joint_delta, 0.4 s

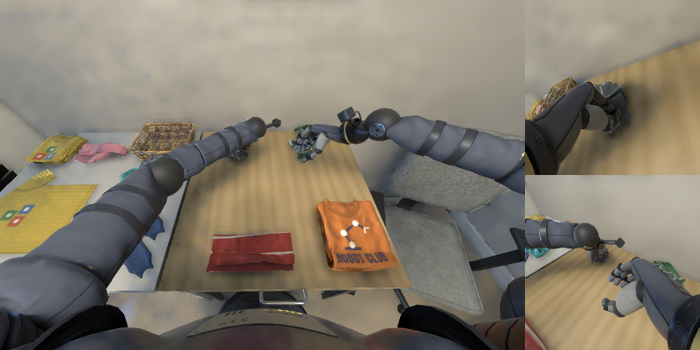R joints 84 58 -92 108 93 -35 38, 533 -122 997, -18 54 -82, 95 33 1, 36, tips 15 21 124, 21 73 125, 4 72 125, -13 73 122, -27 75 109. L joints 67 4 -78 50 25 -77 83, 711 78 846, 4 7 -100, -86 -51 -7, 0, tips 13 -42 124, 21 -50 125, 4 -51 125, -12 -51 122, -28 -53 109. Torso joints 703. Base. Head 0 52. Camera 125 0 1407, 61 0 -79, 0 -100 0

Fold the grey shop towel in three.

R500500500500500500500501t500500500i500500500r500500500 L497519502533507488492517t501514500i501485501m500489500r500486500l500487500 B500500500 E499500
